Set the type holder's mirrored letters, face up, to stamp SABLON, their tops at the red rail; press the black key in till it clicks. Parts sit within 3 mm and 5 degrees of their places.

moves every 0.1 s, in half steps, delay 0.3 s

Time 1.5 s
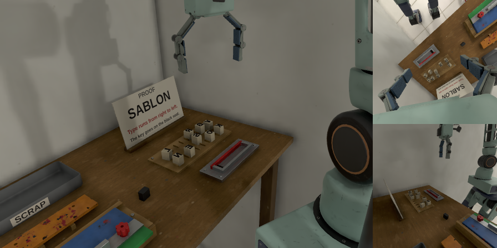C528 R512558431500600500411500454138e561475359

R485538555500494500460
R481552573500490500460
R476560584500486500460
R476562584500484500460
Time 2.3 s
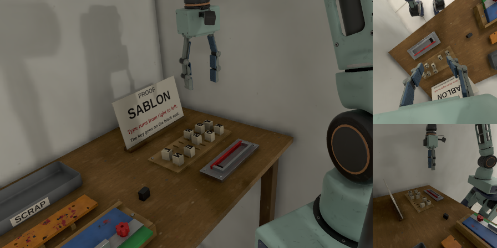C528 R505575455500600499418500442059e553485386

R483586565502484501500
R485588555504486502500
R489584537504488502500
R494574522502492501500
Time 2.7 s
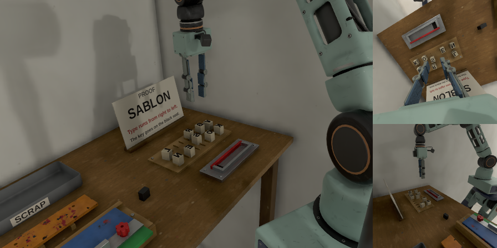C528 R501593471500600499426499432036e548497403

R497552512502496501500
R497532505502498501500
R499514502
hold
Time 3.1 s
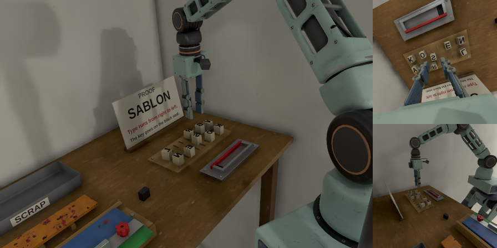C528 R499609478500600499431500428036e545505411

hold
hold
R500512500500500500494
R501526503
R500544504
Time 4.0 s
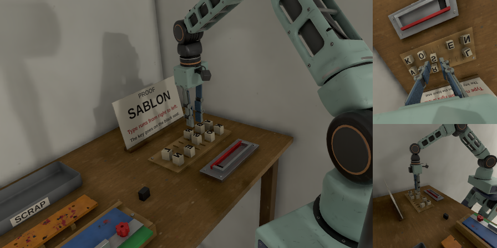C528 R499618478500600500431500428030e544510414

R500530500
R500520500
R500512500
hold
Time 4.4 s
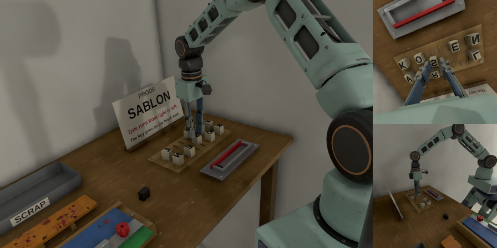C528 R500628479500600500431500427030e542514417

hold
R500500500500502500470
hold
hold
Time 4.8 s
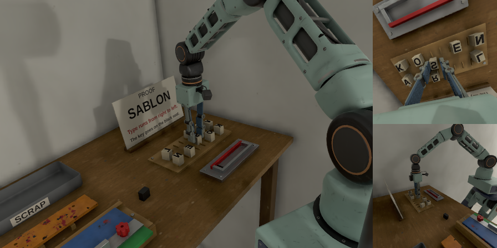C528 R500630479500600500431500427030e542514417

hold
hold
hold
hold
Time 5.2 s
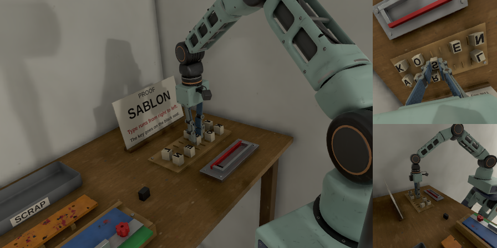C528 R500630479500600500431500428021e542514417

hold
R500484500
R503466499500504500500
R516458494500526500500
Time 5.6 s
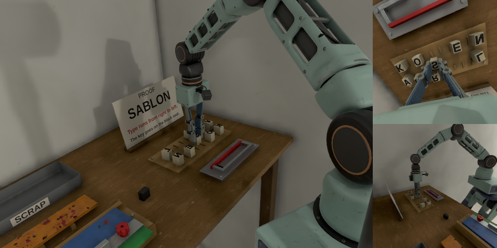C528 R500630479500600500431500428021e542514417

R529460489500554500500
R535474486500574500500
R540488486500584500500e506474478
R538498485498588499500e504480482
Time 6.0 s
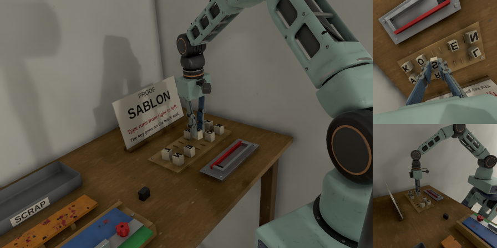C528 R503622478500600500417500444021e544509413

R537500487498590499500
R533500487501588498500
R533500487501588498500
R532498489500588500500
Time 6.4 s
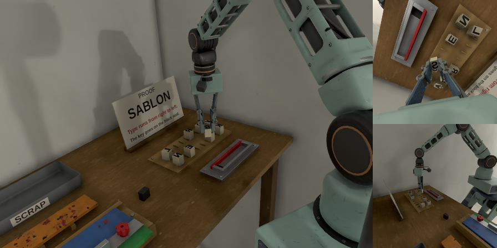C528 R511621475500600500400500507021e544503409

R533500487500588500500
R533500487501590498500
R533500487501590498500
R532500489500588500500
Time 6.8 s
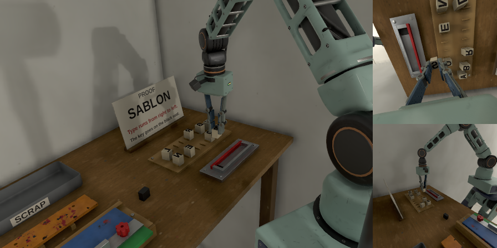C528 R518621472500600500427500568021e542500404

R535500488500588500500
R535500486500588500500
R536502484501590498500
R541504484501590498500
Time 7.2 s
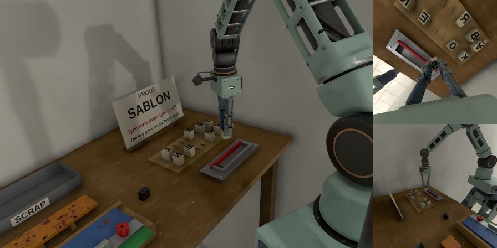C528 R526621469500600500486500599021e539498401

R543508485500584500500
R532514489500558500500
R517516492498530499500
R506512496499512497500
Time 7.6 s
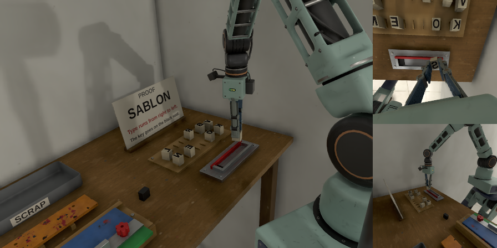C528 R534622466500600500551500586021e537497398

hold
R500500500500500500500
hold
hold
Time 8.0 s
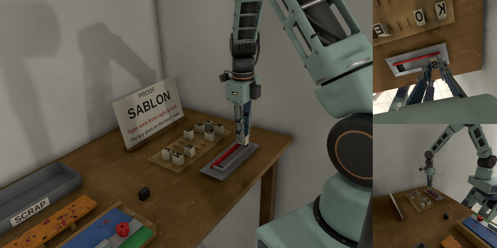C528 R537624465501600500562500578021e536497398

R499506502
R498510504501500503500
R501512503
R502512501
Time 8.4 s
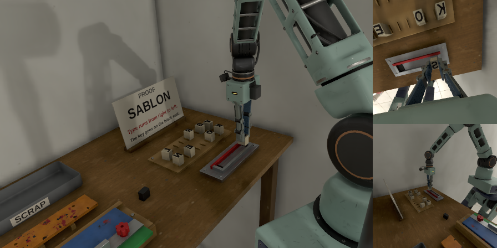C528 R537625465500600500562500578021e536498399

R500512500
R500514500
R500512500
R500510500
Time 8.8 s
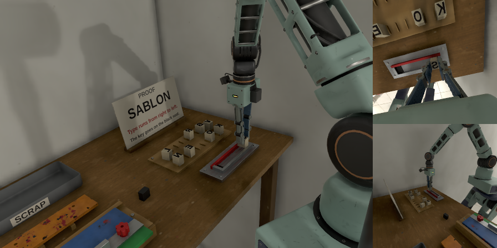C528 R537627465499600500562500578021e537499400

hold
hold
hold
hold
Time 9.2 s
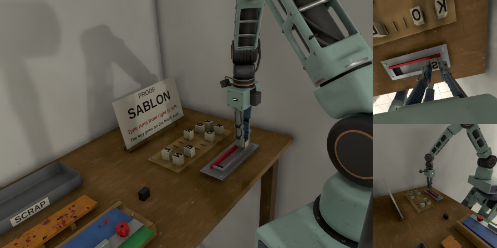C528 R537629465499600500562500578021e536500401

R500502500500500500510
R500502500500500500506
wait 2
R500490500
R500474500
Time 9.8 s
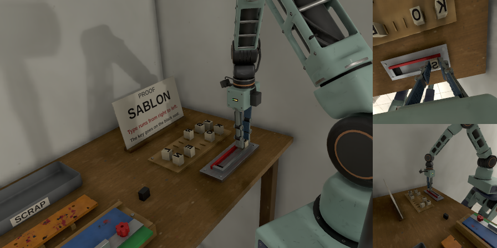C528 R537629465499600500562500578029e536500401

R496454509500494500500
R488434521500484500500e514480484
R474438541500462500509
R460470561500434500500
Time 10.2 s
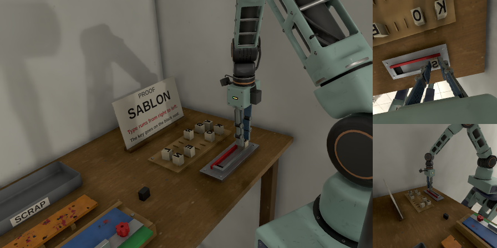C528 R537626465499600500562500579027e537498399

R453496571498418499500
R454504569500412500500
R459500565502410501500
R459500563502410501500
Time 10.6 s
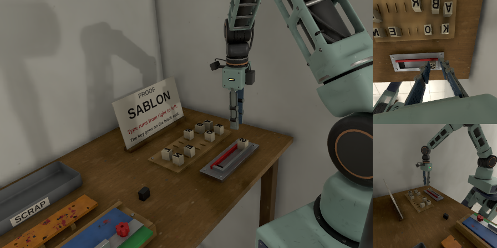C528 R530616476499600500529500596036e538501404

R456502565500412500500
R453502571500412500500
R458510566502424501500
R465524556501444503500
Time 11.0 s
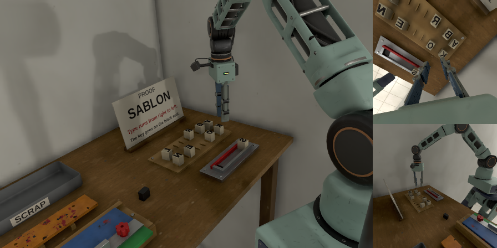C528 R520616490500600500462500592036e539512414

R474532536501466503500
R490530517502486501500
R496518503
R500508500
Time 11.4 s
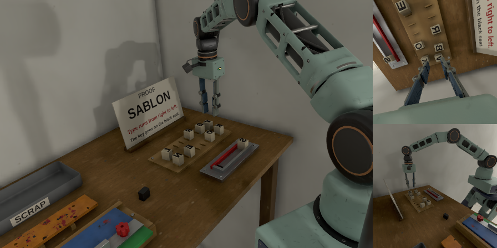C528 R512619503500600499421501562036e538528424

R500502500502500501500
hold
hold
R500510500
